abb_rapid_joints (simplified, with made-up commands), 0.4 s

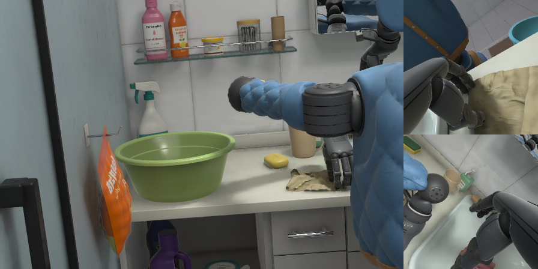R joints 120 14 -80 111 -103 101 -86, 463 9 255, 0 0 -100, 100 0 0, 96, tips 17 -13 122, 29 106 123, 6 107 125, -18 107 121. L joints 101 26 -105 92 124 -91 -116, 431 131 17, 1 0 -100, 100 5 1, 45, tips 17 -16 124, 26 -77 124, 6 -78 124, -15 -78 121. Torso joints 266. Camera -1225 650 567, 97 -10 -22, -12 -99 -8
T_ROB_R: MoveAbsJ [120.3,14.5,-80.2,111.2,-102.7,100.8,-85.8], v10, fine, tool0;
T_ROB_R: g_MoveTo 96.0;
T_ROB_R: Set_thumb [16.8,-12.7,121.9];
T_ROB_R: Set_index [29.1,105.9,123.5];
T_ROB_R: Set_middle [5.6,107.0,124.6];
T_ROB_R: Set_ring [-18.0,106.8,121.1];
T_ROB_L: MoveAbsJ [100.6,26.3,-104.7,91.7,124.1,-91.2,-115.8], v10, fine, tool0;
T_ROB_L: g_MoveTo 45.4;
T_ROB_L: Set_thumb [16.9,-15.8,123.5];
T_ROB_L: Set_index [26.3,-77.4,124.4];
T_ROB_L: Set_middle [5.6,-78.0,124.5];
T_ROB_L: Set_ring [-15.3,-77.7,121.1];
Set_torso [265.7];

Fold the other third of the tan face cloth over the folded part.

T_ROB_R: MoveAbsJ [120.4,14.5,-80.2,111.1,-102.7,100.8,-85.9], v10, fine, tool0;
T_ROB_L: MoveAbsJ [100.3,26.2,-104.7,90.8,123.8,-91.3,-116.3], v10, fine, tool0;
T_ROB_L: g_MoveTo 23.8;
T_ROB_L: Set_thumb [16.9,-22.2,123.6];
T_ROB_L: Set_index [26.3,-73.4,124.4];
T_ROB_L: Set_middle [5.6,-70.6,124.5];
T_ROB_L: Set_ring [-15.1,-70.3,121.1];
